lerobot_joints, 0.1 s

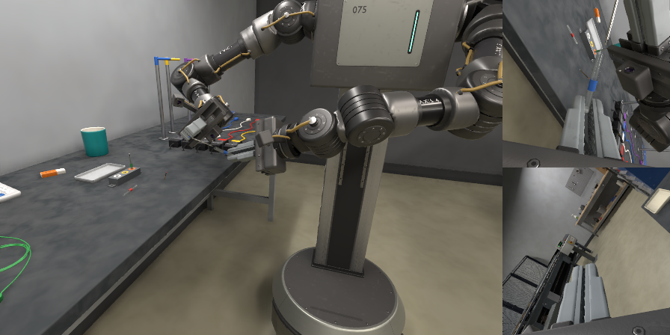R joints 12 64 -55 121 42 -20 -91, 547 -360 1001, 98 18 0, 12 -69 -71, 1. L joints 58 -10 -76 61 -38 12 -79, 458 -300 934, -19 -92 -36, -57 -19 80, 6. Torso joints 763. Camera 1012 -88 1128, -89 -27 -35, -30 95 2
{"right_j1.pos": 12.4, "right_j2.pos": 63.9, "right_j3.pos": -54.6, "right_j4.pos": 121.4, "right_j5.pos": 42.1, "right_j6.pos": -20.3, "right_j7.pos": -90.8, "right_grip.pos": 1, "left_j1.pos": 58.3, "left_j2.pos": -10.3, "left_j3.pos": -75.9, "left_j4.pos": 61.0, "left_j5.pos": -38.4, "left_j6.pos": 11.8, "left_j7.pos": -78.6, "left_grip.pos": 6, "t1.pos": 763.5}

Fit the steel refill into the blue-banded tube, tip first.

{"right_j1.pos": 12.3, "right_j2.pos": 63.9, "right_j3.pos": -54.7, "right_j4.pos": 121.4, "right_j5.pos": 42.2, "right_j6.pos": -20.3, "right_j7.pos": -90.9, "right_grip.pos": 0, "left_j1.pos": 58.4, "left_j2.pos": -10.3, "left_j3.pos": -75.8, "left_j4.pos": 61.0, "left_j5.pos": -38.4, "left_j6.pos": 11.8, "left_j7.pos": -78.5, "left_grip.pos": 0, "t1.pos": 763.5}
